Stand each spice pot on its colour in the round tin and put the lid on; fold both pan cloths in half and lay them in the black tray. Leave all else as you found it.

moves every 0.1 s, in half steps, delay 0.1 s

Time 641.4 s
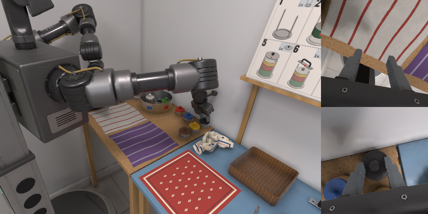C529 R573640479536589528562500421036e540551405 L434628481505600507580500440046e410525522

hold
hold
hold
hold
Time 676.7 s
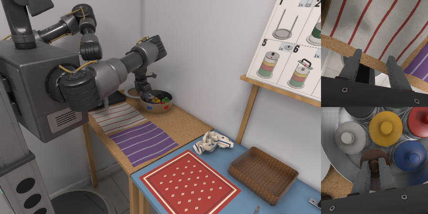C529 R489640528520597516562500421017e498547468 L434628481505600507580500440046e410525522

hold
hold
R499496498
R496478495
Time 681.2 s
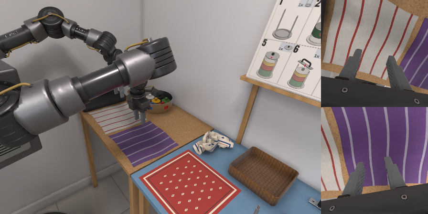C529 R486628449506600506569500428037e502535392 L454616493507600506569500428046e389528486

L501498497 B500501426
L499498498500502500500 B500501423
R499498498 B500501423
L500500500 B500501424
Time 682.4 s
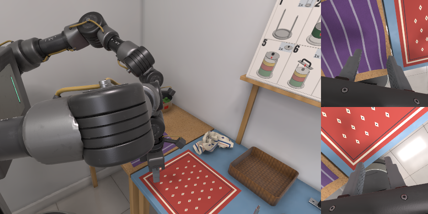C529 R505628368509600502518500402037e488536313 L503617423508600501518500402046e443528452

R499498504
hold
hold
hold
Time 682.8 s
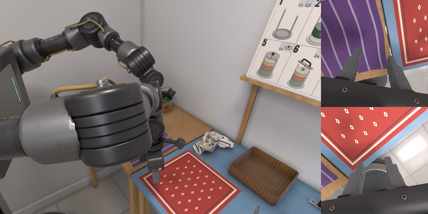C529 R505628368509600502518500402037e487536312 L503617423508600501518500402046e444528451

L489496523499496498500 B500500500
L476494548501490497500
L462490576501486496500
L453488593502484493500
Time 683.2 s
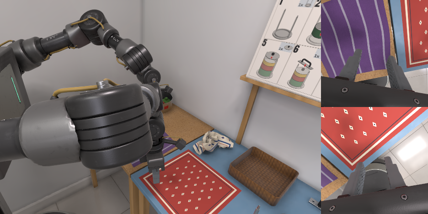C529 R505628368509600502518500402037e487536312 L499616429510600502523500403046e443526457

L452488602502482493500
L452492604503480495500
L455496607503480495500e451484588
L458500609503480495500
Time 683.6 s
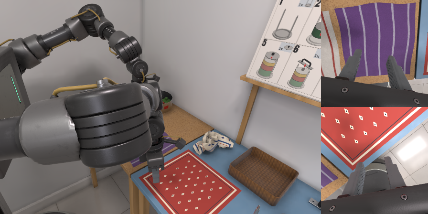C529 R505628368509600502518500402037e487536312 L489614451514599505536500407046e435522479

L460504608503480495500
L462506609503482495500
L465508611503482495500
L467512612504480494500
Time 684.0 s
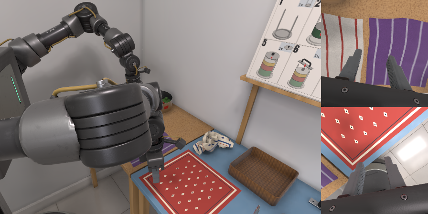C529 R505628368509600502518500402037e487536312 L482615471517598509547499412046e424522496

L470514613504480494500e450528567
L472516612505480496500
L474518614505480496500
L476518613504482494500e450536554
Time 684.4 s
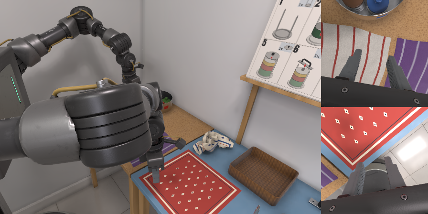C529 R505628368509600502518500402037e487536312 L475618498519597515561500421046e412526511

L480520612504482494500e452542552
L481522614504480494500e457536542
L483524613507480496500e463540535
L487524614507480496500e470544531
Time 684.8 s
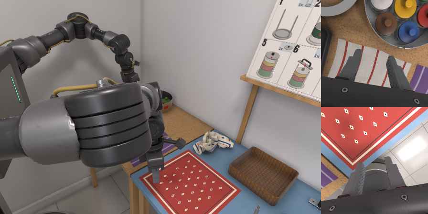C529 R505628368509600502518500402037e487536312 L471622522521596520571499430046e402534521

L491524613507480496500
L493526614507480496500e483542518
L496528611505482496500
L500530614505480496500
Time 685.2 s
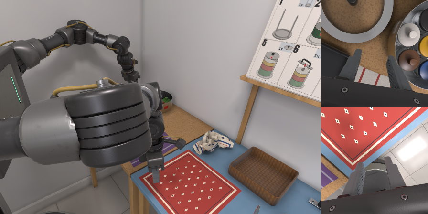C529 R505628368509600502518500402037e487536312 L469628546519594527581500441046e398543526

L504528608507482496500
L507526597507484496500e525542494
L506520576507486496500
L504514551505490496500
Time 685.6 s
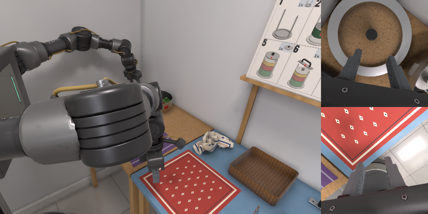C529 R505628368509600502518500402037e487535312 L469634568518593533588500452046e401551526

L506506525
L504500507
hold
hold
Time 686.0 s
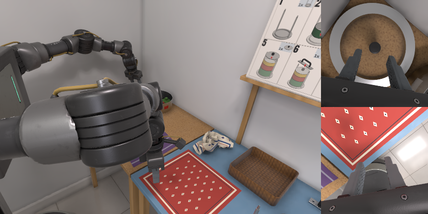C529 R505628368509600502518500402037e487535312 L470635573518592535589500454046e404554525

hold
hold
L504516505
L506534513
L509542514
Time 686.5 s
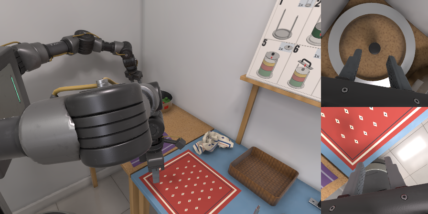C529 R505628368509600502518500402037e487535312 L470638573518592535589500454046e404555525

L509540514
L508534512500500500500
L506528511
hold
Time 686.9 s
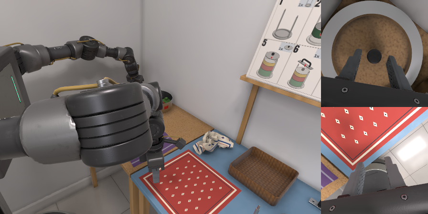C529 R505628368509600502518500402037e487535312 L472646576518592535589500454046e409562522

L501506502
hold
hold
L500498500500500500460
L500498500500500500460
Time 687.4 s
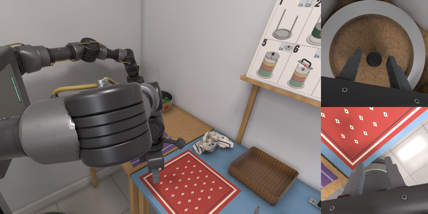C529 R505628368509600502518500402037e487535312 L472647577518592535589500454046e411564521

L500498500500500500460
L500500500500500500467
hold
hold
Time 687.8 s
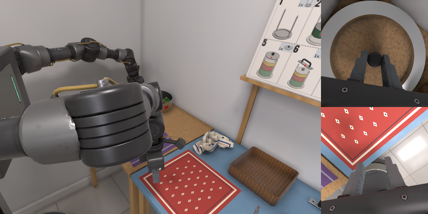C529 R505628368509600502518500402037e487535312 L472647577518592535589500454025e411564520

L499496498
L500474500
L500448500
L499422498
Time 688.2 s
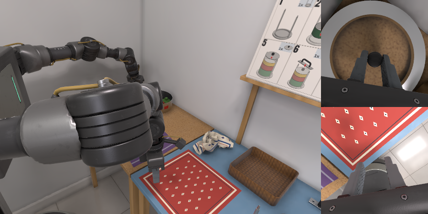C529 R505628368509600502518500402037e487535312 L472644577518592535589500454025e410563521

L501410496
L508410487
L518422473
L539454445
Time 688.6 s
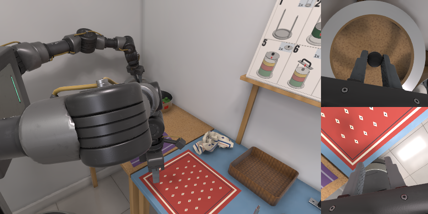C529 R505628368509600502518500402037e487535312 L473626575518592535589500454025e409552522

L558486420
L566502407
L568502406
L566502407
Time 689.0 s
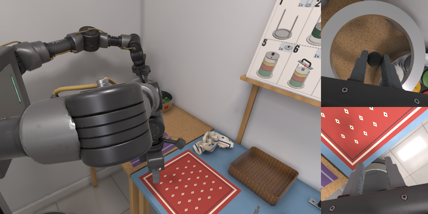C529 R505628368509600502518500402037e487535312 L485623559518592535589500454025e415549516

L565502409
L563504410
L560506415
L547506432
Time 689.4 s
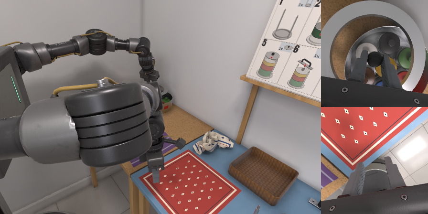C529 R505628368509600502518500402037e487535312 L497624542518592535589500454025e427550505

L531506454
L516502478
hold
hold
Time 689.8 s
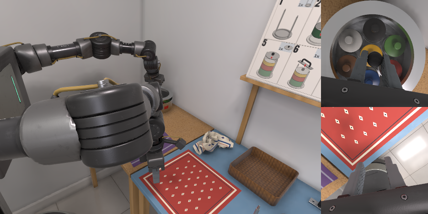C529 R505628368509600502518500402037e487535312 L505626531518592535589500454025e434552496

hold
L499508496
L498518494
L496520495
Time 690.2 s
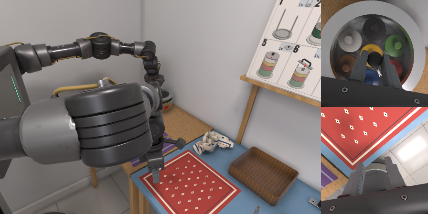C529 R505628368509600502518500402037e487535312 L505627531518592535589500454025e434552496

L497516499
L498514501
L500514500
hold
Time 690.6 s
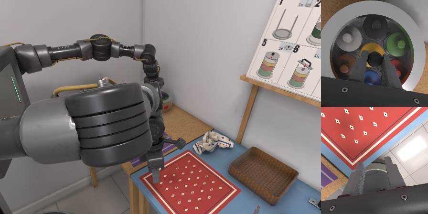C529 R505628368509600502518500402037e487535312 L505631531518592535589500454025e434554497

hold
hold
R500500525501496502504 L498502501500500500515
R499500553499494503500 L497498499
R500500582497490505500 L495480491e495474504
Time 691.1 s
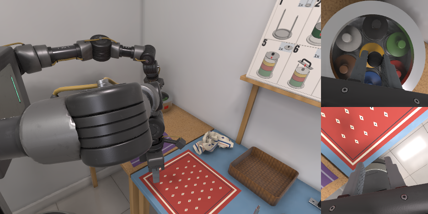C529 R505628370508600502519501402037e487536313 L505631531518592535589500454026e434555497

R499502599497488505500 L489460480e489458510
R498502608499486504500 L476454453498504501500e477454525
R498502610499486504500 L464462428495508504500
R499502606499486504500 L456478411493514504500e469458527
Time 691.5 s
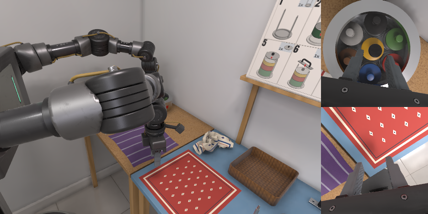C529 R505628390504600501527500404041e487537333 L502625526518592534588500453040e431548500

R499504599499488504500 L452490400493516504500e474454517
R498506578499490504500 L450498394492516507500e480450504
R499504555499492503500 L450498392492516507500e488454496
R501500527 L450498392492516507500e494468494
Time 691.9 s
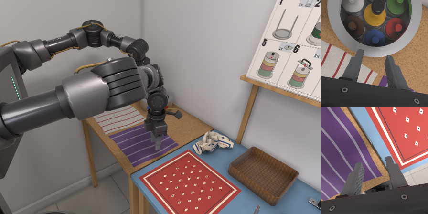C529 R505629410500600500536500407041e482540355 L493622506519594528583500444040e425539504

L452498394492516507500e501478489
L454498393490516508500e506470479
L455496390492516509500e511468471
L455496390492516509500e517478467
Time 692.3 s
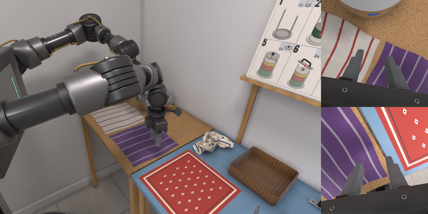C529 R505629413500600500537500407041e480541360 L482621484518596521576500435040e424532502

L456498392492516507500e518486467
R500500500 L456498392492516507500
L457498390492516509500
L459500389492518509500
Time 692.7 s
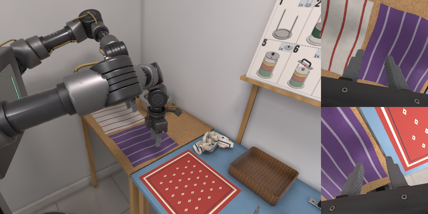C529 R505629413500600500537500407041e480541360 L473621461515598514568500427040e428528495

L462502390494518508500
L462502390494516508500
L464504392494516508500
L466506389494516508500e532500431
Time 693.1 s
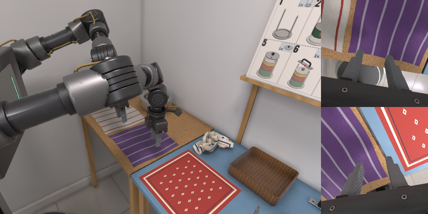C529 R505629413500600500537500407041e480541360 L466621441512599509559500420040e435527483

L468508390494516508500e530502425
L470514390494516508500e530510419
L474522391495516510500e530520419
L479528397494516508500e527528415
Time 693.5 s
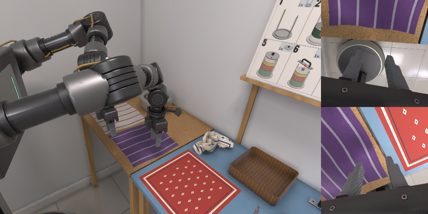C529 R505629413500600500537500407041e480541360 L458623415506600504548500413040e442528466

L482528407496514508500
L488524426496512506500
L493516452497508503500
L496508476
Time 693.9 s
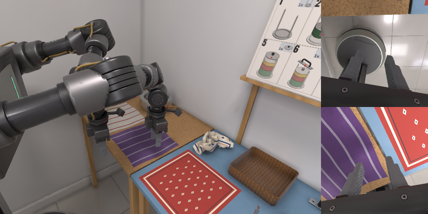C529 R505629413500600500537500407041e480541360 L454628395500600501539501408040e446534450

hold
hold
hold
B501500501
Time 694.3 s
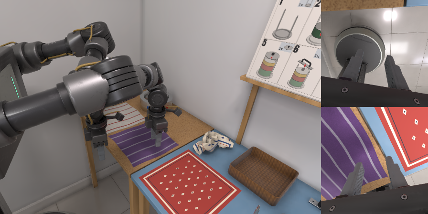C529 R505629413500600500537500407041e480541360 L454629392500600500538500407040e447535448

B507500510
B518500527
R502502506 B530501544
L505504509 B538502555
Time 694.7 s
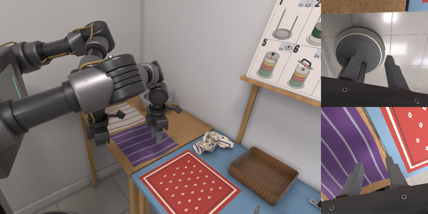C529 R506629419501600500541500409041e484541365 L456629396501600501541500409040e447535452

B541502558
R499500504 B538502553
B530501543
R496496495 B518501526
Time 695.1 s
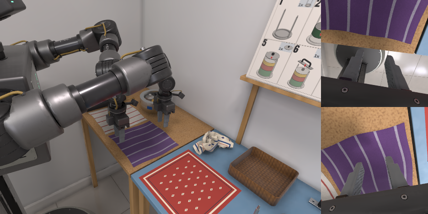C529 R513630452500600500556500417041e499541393 L467630421500600500556500417040e449535473

hold
R499496492 L497496492
hold
hold
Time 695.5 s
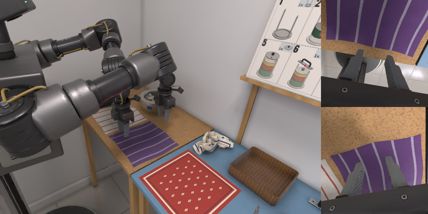C529 R513629459500600500559500419041e502541401 L469629426500600500560500420040e449535478

hold
hold
L500500500
hold
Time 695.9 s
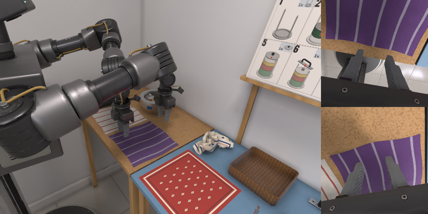C529 R514629459500600500559500419041e502541401 L469629426500600500560500420040e449535478

hold
hold
R501524502 L501524502
R499550503 L501550502
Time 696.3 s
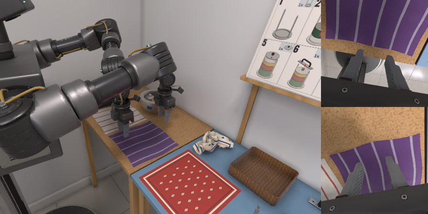C529 R513629459500600500559500419041e502541401 L469629426500600500560500420040e449535478

R499570503500498500500 L500568500
R501574504 L501574502500498500500
R501566502500498500500 L499566503
R501552502 L499552503
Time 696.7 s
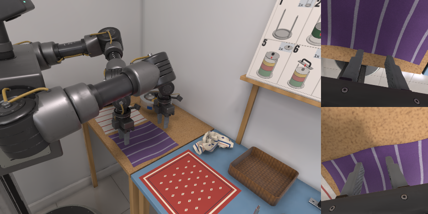C529 R513642460500600500560500420041e503550403 L469642426500600500560500420040e451545477

R498540501 L498540501
R498532501 L499530498
R500518500 L500516500
R500506500 L500506500
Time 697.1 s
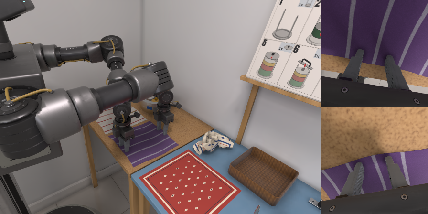C529 R513652460500600500560500420041e502557405 L469652427500600500560500420040e452552477

hold
hold
R501504502500500500490 L499504498500500500490
R503504501500500500490 L497504499500500500490
R503504501500500500490 L497504499498500501490
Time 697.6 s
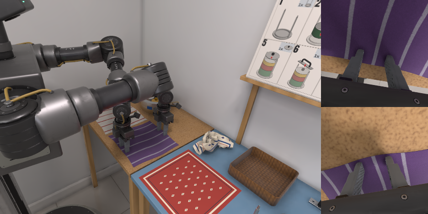C529 R513652460500600500560500420035e502557405 L469652427500600500561500420040e452552477

R502504499500500500490
R502504499500500500490 L499504498500500500490
R502504499500500500490 L499504498500500500490
L499504498500500500490
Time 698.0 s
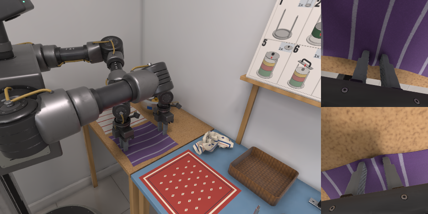C529 R513652460500600500560500420031e502557405 L469652427500600500561500420021e452553477

R500500500498500501490 L500500500498500501490
R500486500498500501490 L500486500501500502494
R500464500500500500490 L500464500500500500495
R500434500500500500494 L499434498e491444503
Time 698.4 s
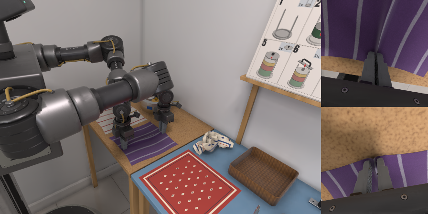C529 R514650460500600500560500420011e502556405 L469650427500600500561500420002e452552477

R499412498500500500489 L499412498500500500500
R497402499 L499402498
R500400500 L498402501
R500406500 L500406500
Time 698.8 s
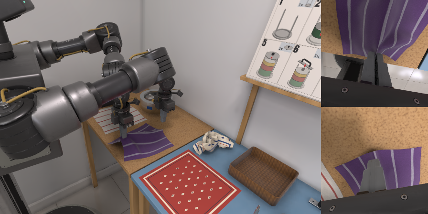C529 R513632460500600500560500420000e502545402 L469631426500600500560500420003e450539478

R500410500 L501410502
R498428501 L500428500
R498448501e484458497 L500448500
R500474500e489472497 L500474500
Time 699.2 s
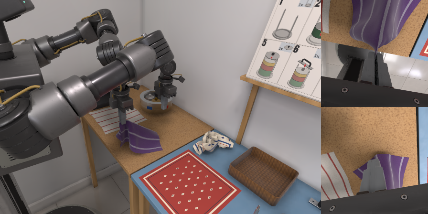C529 R513614460500600500560500420000e500533401 L469614427500600500560500420003e445526479

L500492500
hold
hold
hold
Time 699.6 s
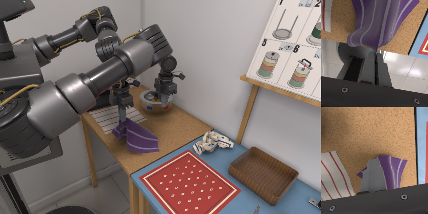C529 R514612460500600500560500420000e498530401 L469612427500600500560500420003e444524479

hold
hold
hold
hold
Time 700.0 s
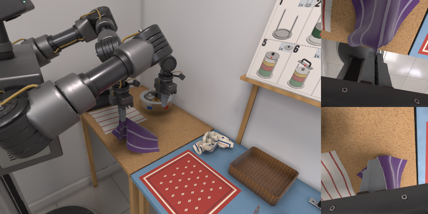C529 R513612460500600500560500420000e498530401 L469612427500600500560500420003e444524479

hold
hold
hold
hold
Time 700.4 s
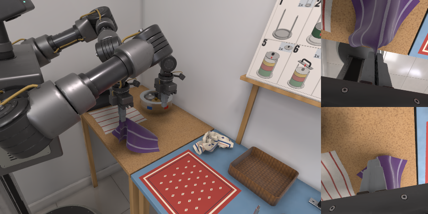C529 R514612460500600500560500420000e498530401 L469612427500600500560500420003e444524479

hold
hold
hold
hold
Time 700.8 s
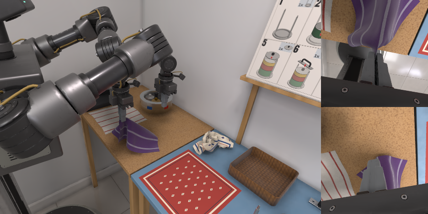C529 R514612460500600500560500420000e498530401 L469612427500600500560500420003e444524479

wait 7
R500500500500500500530
hold
hold
hold
hold
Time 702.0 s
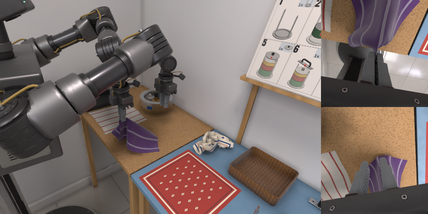C529 R514613460500600500560500420028e498530401 L469612427500600500560500420003e444524479

hold
R495506497 L497502499
R487524492 L494510496
R480544483 L491518492
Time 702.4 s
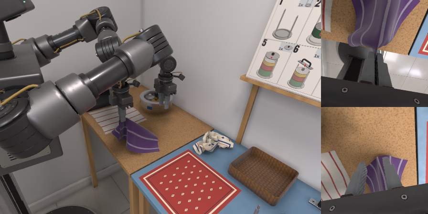C529 R513614460500600500560500420030e498530401 L469613426500600500561500420003e444524479

R472560480500498500500 L489524491
R467568477 L488528489500498500500
R465572476 L485530488e510514491
R465570476 L484530489
